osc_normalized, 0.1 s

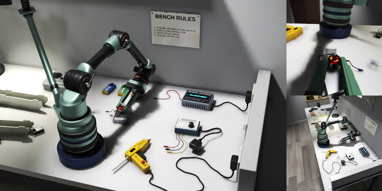R 233 142 43, -81 -49 -33, -52 85 0, 27. Camera -241 -1143 995, 34 76 -55, 90 -44 -5

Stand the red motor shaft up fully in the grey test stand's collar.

[0.000, 0.000, -0.014, 0.000, 0.000, 0.000, 1.00]
